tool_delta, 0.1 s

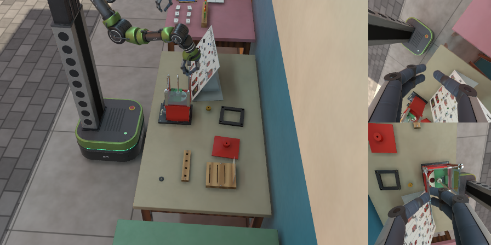R 25 1196 1449, -10 99 1, -99 -10 8, 0, tips 0 -7 144, 12 7 146, -12 7 146. L -135 1200 2083, -21 97 -15, 88 26 40, 14, tips 0 16 145, 12 -15 146, -12 -15 146. Base. Camera 1538, 0 74 68, 100 0 0

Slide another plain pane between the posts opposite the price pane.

R501499507t500525485i500474484m500474484 L500500500500500500499t500501500i500500500m500501500 B500500500
